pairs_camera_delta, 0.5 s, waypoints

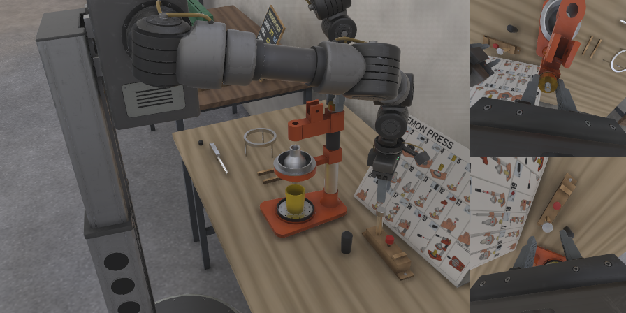R 382 89 1273, 7 84 54, -45 51 -74, 45. L 268 -141 1328, 6 84 54, -40 -48 78, 32. Base. Camera 973, -6 -84 -54

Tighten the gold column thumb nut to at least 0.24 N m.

R: position x=+0 y=+0 z=+0 | L: position x=+1 y=+0 z=+0 rotation rx=-1.0 ry=-13.5 rz=-8.8 grip=+9 | base forward=+0 left=+0 turn_left=+0.0
